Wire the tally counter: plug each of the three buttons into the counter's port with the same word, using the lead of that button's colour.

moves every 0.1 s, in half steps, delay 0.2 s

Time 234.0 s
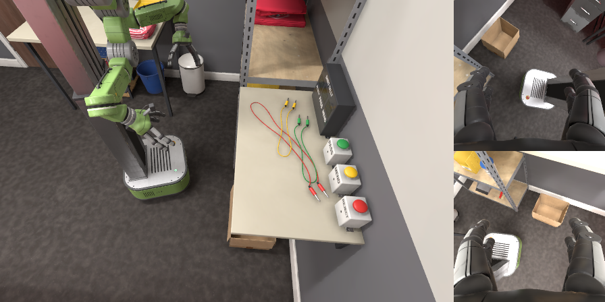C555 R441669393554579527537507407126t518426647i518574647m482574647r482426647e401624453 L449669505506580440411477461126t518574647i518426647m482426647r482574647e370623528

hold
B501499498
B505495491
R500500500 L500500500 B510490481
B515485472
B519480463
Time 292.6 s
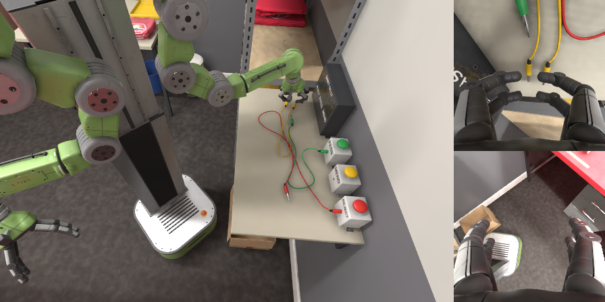C555 R380669281549579464435507424126t518426647i518574647m482574647r482426647e414622344 L583678453531593522409522536022t518519631i518481630m482481630r482519631e493628408

L498500499
hold
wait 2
L500502500500500506500
L503508499499500513500
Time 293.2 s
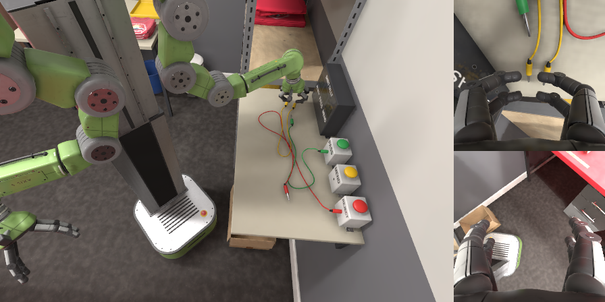C555 R380669281549579464435507424126t518426647i518574647m482574647r482426647e414622344 L583678453531592522410522536022t518519631i518481630m482481630r482519631e494628408

L509514499498500521500
L509520499496502526500
L513522501497502529500
L511526500496502531500
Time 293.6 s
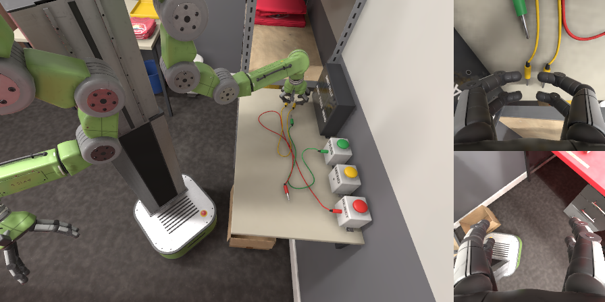C555 R380669281549579464435507424126t518426647i518574647m482574647r482426647e414622344 L584681453521596521408512536022t518519631i518481630m482481630r482519631e499626410

L509524499497500529500
L505522498497500524500
L503516499498502516500
L498510499498502510500
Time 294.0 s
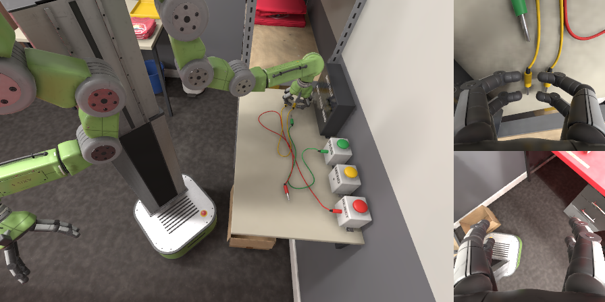C555 R380669281549579464435507424126t518426647i518574647m482574647r482426647e414622344 L586687453500598518407494537022t518519631i518481630m482481630r482519631e512621414

L498512499500500504500
L498516499t500498500i500502500m500503500r500497500
L498512499t500496500i500505500m500505500r500495500
L498504499t500496500r500495500
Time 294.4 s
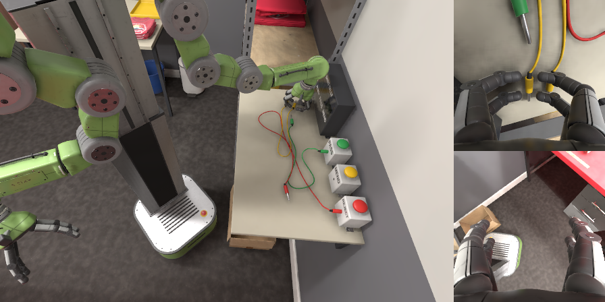C555 R380669281549579464435507424126t518426647i518574647m482574647r482426647e414623344 L586690453494598518408487538022t518519631i518481630m482481630r482519631e518618415

Lt500496500i500505500m500505500r500495500
Lt500497500i500505500m500505500r500495500
Lt500497500m500505500r500495500
Lt500497500i500504501m500505500r500495500
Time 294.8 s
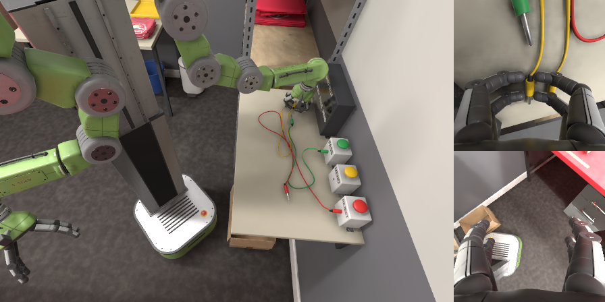C555 R380669281549579464435507424126t518426647i518574647m482574647r482426647e414622344 L586691453494598518408488537012t518514631i518486630m482486631r482514631e518619415

Lt500496500i500504501m500500499r500500499
Lt500496500i500505500m500500499r500500499
Lt500495500i500503500m500500499
Lt500498500i500500499
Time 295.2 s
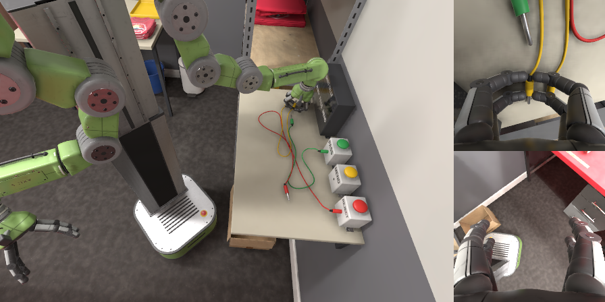C555 R380669281549579464435507424126t518426647i518574647m482574647r482426647e414622344 L586691452494598518408488538004t518511631i518490631m482488631r482512631e518619415

L498498499t500493495i500512493m500511494r500488494
L497486497t500486489i500522484m500522486r500478485
L496470490t500481484i500529476m500529478r500471477
Re500498500 L493454469i500528477e485504483
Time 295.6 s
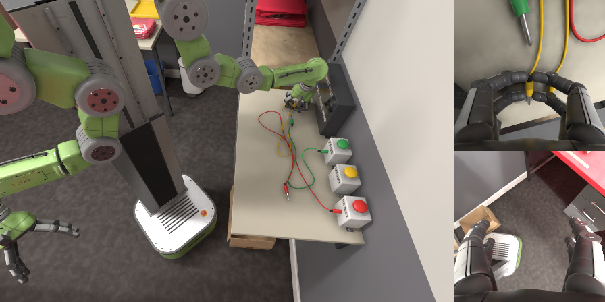C555 R380669281549579464435507424126t518426647i518574647m482574647r482426647e414622344 L586691452494598518408488538001t518509631i518491631m482488630r482512631e518619415

L488448445500502500500
L483452420497508497500t501482486
L482460402491518494500
L484470392487530490500
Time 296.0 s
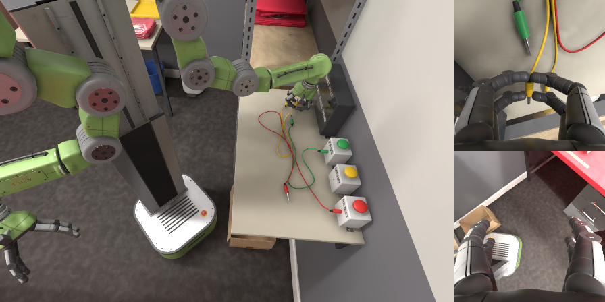C555 R380669281549579464435507425126t518426647i518574647m482574647r482426647e414622344 L585682444495598518409488539000t518508630i518493630m482488631r482512631e515619412

L485478388486538488500
L484486386484544485500
L485490384485548483500
L487494383490548483500
